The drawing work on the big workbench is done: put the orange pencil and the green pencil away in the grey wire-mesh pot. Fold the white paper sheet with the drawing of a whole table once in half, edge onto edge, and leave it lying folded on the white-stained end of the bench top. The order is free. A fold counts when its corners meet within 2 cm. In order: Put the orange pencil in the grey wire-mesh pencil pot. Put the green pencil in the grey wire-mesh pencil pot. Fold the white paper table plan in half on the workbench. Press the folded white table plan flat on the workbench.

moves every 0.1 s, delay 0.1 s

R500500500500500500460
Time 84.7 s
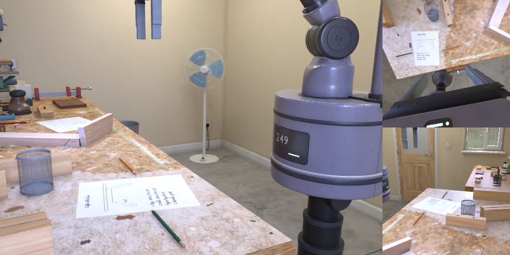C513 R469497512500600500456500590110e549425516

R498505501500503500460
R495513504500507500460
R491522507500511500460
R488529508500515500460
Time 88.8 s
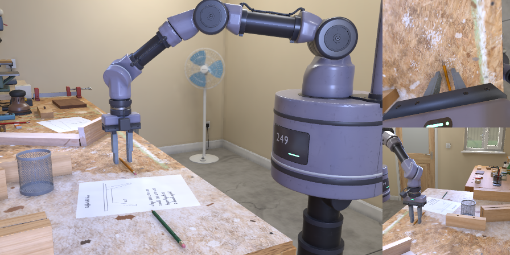C513 R445592529500600500590500544032e513482525

hold
hold
R500489500501499501500
R499476498503498501500
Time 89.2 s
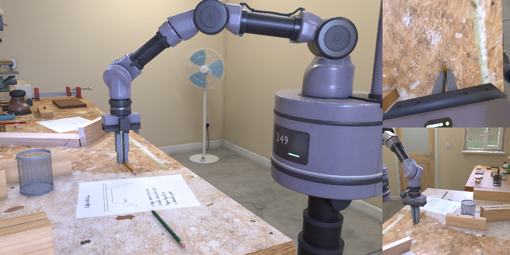C513 R445592529500600500590500544007e513482525

R496463494507494503500
R493455491510490506500
R489453486512489507500
R485455481512489507500
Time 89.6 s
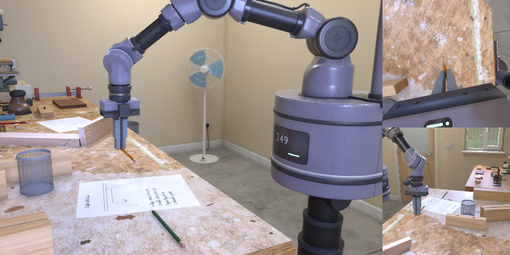C513 R443575526492599511585501553007e518465518

R481459477512488508500
R478462474512488509500
R476465471511488510500
R475469469510488510500
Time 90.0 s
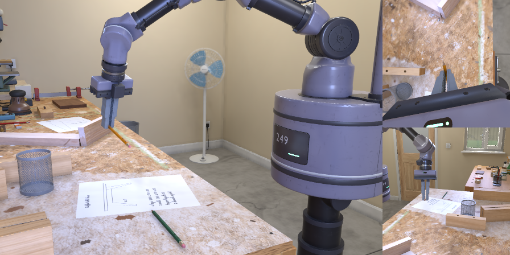C513 R434557516477594526574500568007e522458507

R473472467510489511500
R471475466509489511500
R471478465508488512500
R470480464508488513500
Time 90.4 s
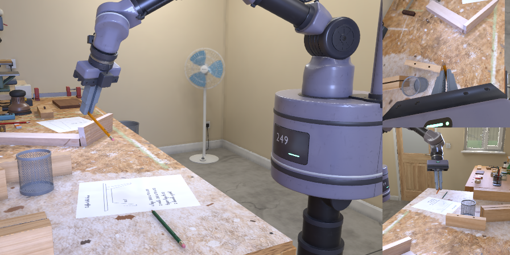C513 R422545502458585533561500579007e523459498

R469482463508488513500
R469485462507488513500
R468488462506488513500
R469489464506488513500
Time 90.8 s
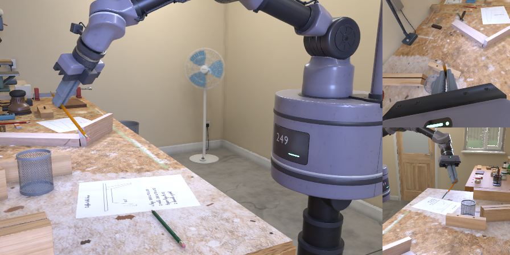C513 R409537485438571532546500589007e522467489

R474492470504490512500
R481496478503493509500
R490498489501496505500
hold
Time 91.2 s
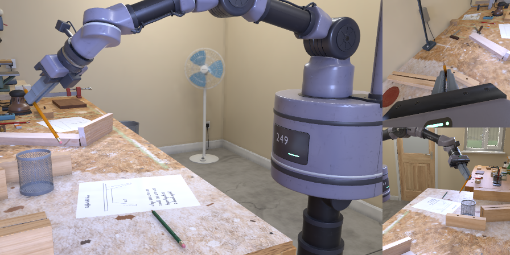C513 R399534474425559528535499594007e522474485

hold
hold
hold
R500501501
